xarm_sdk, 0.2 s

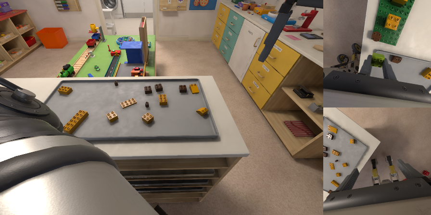R 403 8 317, 0 0 -100, 0 -100 0, 110. L -16 588 86, 0 0 -100, 75 67 0, 30. Base. Head 40 46. Camera 101 52 429, 53 45 -72, 64 -76 0
right.set_servo_cartesian([403.2, 8.3, 316.7, 180.0, 0.0, 0.0])
right.set_gripper_position(850)
left.set_servo_cartesian([-16.0, 587.7, 85.8, 180.0, 0.1, 131.8])
left.set_gripper_position(235)
base.move(0.0, 0.0, 0.0)
head.move(40.2, 45.8)

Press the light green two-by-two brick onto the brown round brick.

right.set_servo_cartesian([403.5, 8.2, 316.9, 180.0, 0.0, 0.0])
left.set_servo_cartesian([-50.7, 609.9, 84.6, 180.0, 0.0, 130.3])
left.set_gripper_position(1)
head.move(40.0, 45.8)
